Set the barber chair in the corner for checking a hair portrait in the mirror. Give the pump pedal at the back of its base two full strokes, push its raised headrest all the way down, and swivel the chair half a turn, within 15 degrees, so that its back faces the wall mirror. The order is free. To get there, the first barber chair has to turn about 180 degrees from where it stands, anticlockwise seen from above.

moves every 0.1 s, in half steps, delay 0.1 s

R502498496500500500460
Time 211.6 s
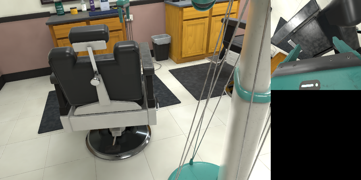C528 R478558611500600500465500406110e527500588

R490500497498500504460
R470506500495500512460
R446514502492500521500
R426522502490502529460
R407522492491500533460
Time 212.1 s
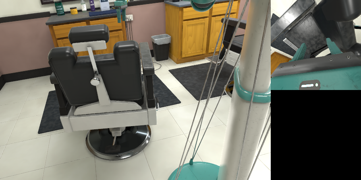C528 R470561612490599495466492406059e525503590

R396516479491498533460
R394502459493496531470
R401486440496494524500
R413468423498492520500
R422460412497492516500
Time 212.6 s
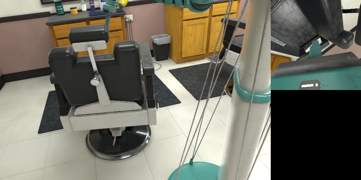C528 R442561601466593487473477406000e514511587

R436456409495492512500
R444454406493492511500
R454452403493490509500
R460450399493490507500
R469452396492488505500
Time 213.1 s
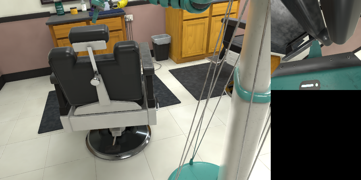C528 R429551579460589480482471406000e507510580

R479458393490488501500
R489468391490486497500
R497476386491484493500
R504494397493482491500
R511516417495484486500
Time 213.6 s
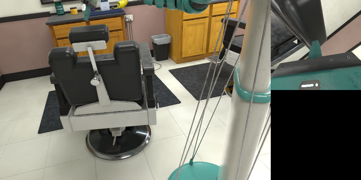C528 R425542549466588467494463407000e497507568

R510536457499488486500
R505546494501494490500
R501552514501496492500e495506506
R501556516501498494500
R501560516503498494500
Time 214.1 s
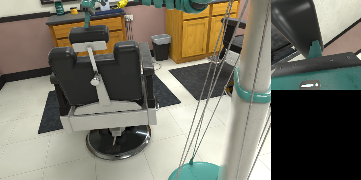C528 R426552546476590465497463407000e494509566

R503564516503496494500
R503566518503498494500
R501566518503498494500
R501564518504498496500
R501562518504498496500
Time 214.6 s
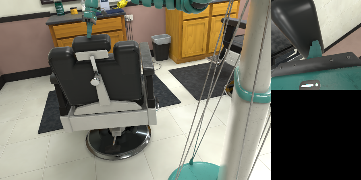C528 R425568550480592466497465406000e493513567

R501560516
R503552514506500498500
R503536510
R502518506
hold
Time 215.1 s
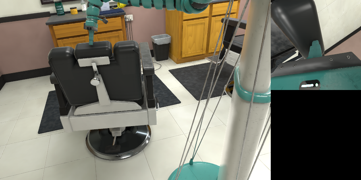C528 R425578553482593468498467406000e492518567

R502514504
hold
R502508502
R498482494506496500500
R491452485508494503500
R480434472509494509500
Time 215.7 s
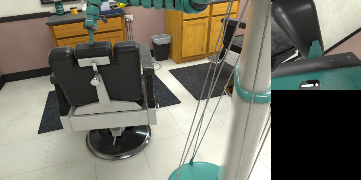C528 R424574552482593469500469405000e491516566

R477440466507494509500
R486466477502496506500
R495488492
hold
hold
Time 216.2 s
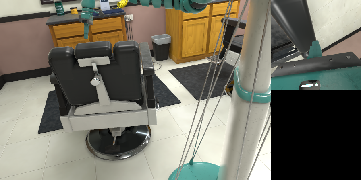C528 R421566548478593471504471404000e490512563

hold
hold
R502498496
R501498494
hold
hold
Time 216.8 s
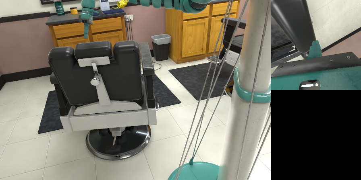C528 R421566548478593471504471404000e490512563

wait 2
R500498494
R495498490502500502500
R487498485502498504500
R478500482504498506500
R470502476504498506500
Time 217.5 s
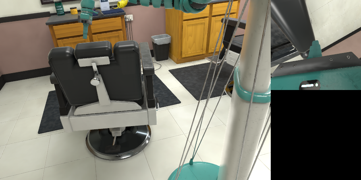C528 R419566546477593472505472404000e488511561

R465504469506498505500
R459504465507498507500
R457508459507498509500
R454514456507500509500
R454518452509500507500
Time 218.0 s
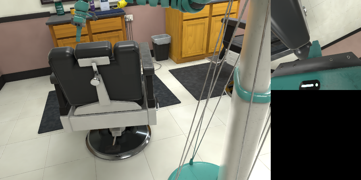C528 R409568538472593476508478403000e481510552

R456522447509500507500
R457526445509500507500
R463534445510502505500
R465538445513502507500
R473542444512502505500
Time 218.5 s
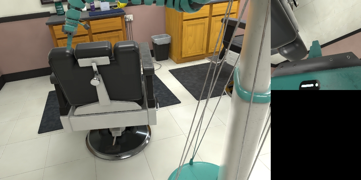C528 R398575527468593482509484402000e474509541

R480544448512504503500
R484546447512504503500
R492548452512504503500
R496544456512502503500
R503540462514502501500
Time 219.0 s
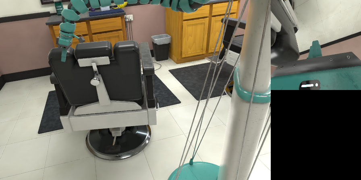C528 R392588512465593494506496400000e468511521

R501534464514502501500
R506532469512502499500
R506526473510502501500
R506520479508502501500
R509516485506502500500
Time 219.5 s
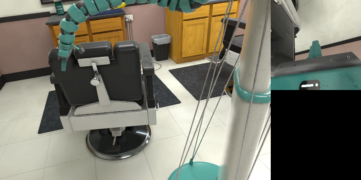C528 R393596505465593503505505400000e466512511

R505508492
R504502496
Re542722521
R502498498e536814447
hold
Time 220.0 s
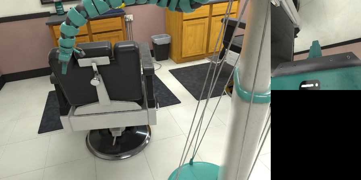C528 R393599501466594505508508401000e465515507

hold
R545520613
R563542629e548694474
R571558625e545664482
R564568599e539630489
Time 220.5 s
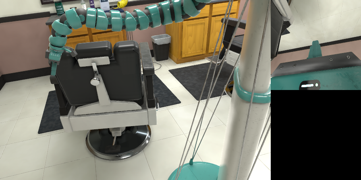C528 R386594493462592500514506401000e467545501

R545562560e524592494
R515546517e506552498
R500544494e498536498
R502542496e498536500
R502538496e500536500
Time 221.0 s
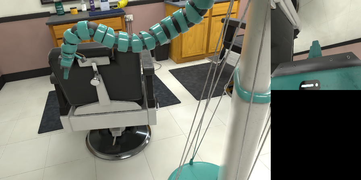C528 R394609504465593506504508400000e470563500

R502534498e498536502
R502540498e498540502
R502538498e498538502
R502536498e498536502
R502534498e498536502
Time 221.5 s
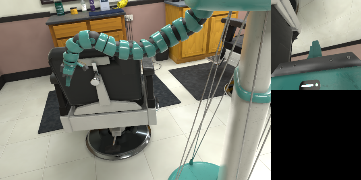C528 R394619503465593506504508400000e470573500

R502540500e498540504
R500540500e500540504
R500542498e498542502
R502538498e498542500
R502538498e500542500
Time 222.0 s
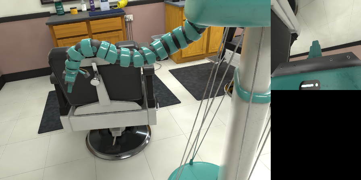C528 R393630503465593506504508400000e470584500

R502542498e500542502
R502542498e500542502
R502542498e500542502
R500540500e498542502
R502540500e498540502
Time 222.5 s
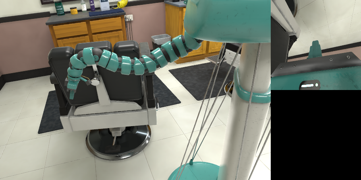C528 R394641503465593506504508400000e470595500

R502536498e500538502
R502538496e500540500
R500542498e498542502
R500542500e498542502
R502536500e500538502
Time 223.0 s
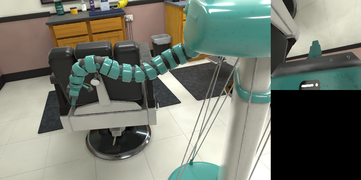C528 R393652503465593506504508400000e470606500

R502534498e500536502
R502540498e500540502
R502542498e500542502
R502542500e498544502
R500540500e498544500
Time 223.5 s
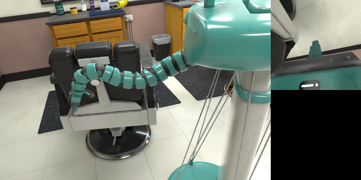C528 R394663503465593506504508400000e470616500

R500538498e498538500
R502532496e500532500
R502522498e500528502
R502512498
hold
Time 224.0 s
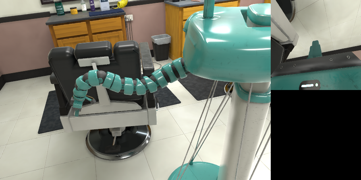C528 R394671503465593506504508400000e470624500

R502500500
hold
hold
hold
R500500498
R500504498e498506502
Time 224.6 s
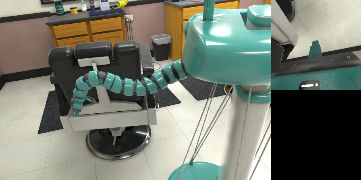C528 R394671503465593506504508400000e470624500

R502512500e500512504
R502522500e500524500
R502528500e500530500
R502538496e500536500
R500544498e500542502
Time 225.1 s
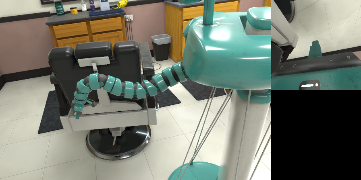C528 R394677504465593506504508400000e470629500

R500546498e500544502
R500544500e500544502
R502538498e500540500
R502534498e500538500
R502536498e500540500
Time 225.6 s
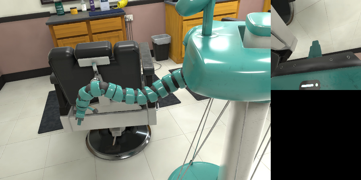C528 R394689503465593506504508400000e470642500

R500540500e500540502
R500536500e500536502
R500534498e500534502
R502536498e500538500
R502534498e500536500
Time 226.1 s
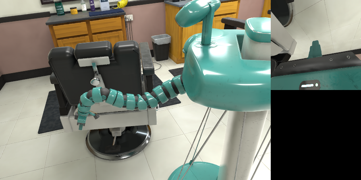C528 R394699503465593506504508400000e470652500

R500534498e500534502
R500536498e500538502
R502542500e500544502
R502542500e500544502
R502544500e500544502
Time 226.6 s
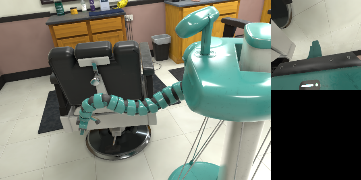C528 R394710503465593506504508400000e470662500

R500540500e500542500
R500536500e500538500
R500530498e500532500
R502530498e500532500
R502528498e500530502
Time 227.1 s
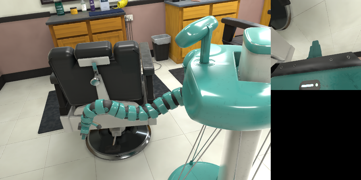C528 R394719504465593506504508400000e470672500

R502538498e500538502
R500542500e500542502
R500540500e500540502
R500534500e500540500
R502538500e498542502
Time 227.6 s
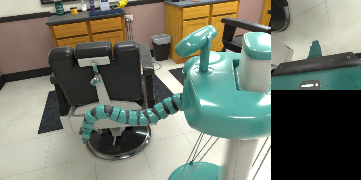C528 R394729503465593506504508400000e470680500

R500544500e500544502
R500542498e500542500
R500536498e500538500
R502536498e500538500
R502534498e500536500
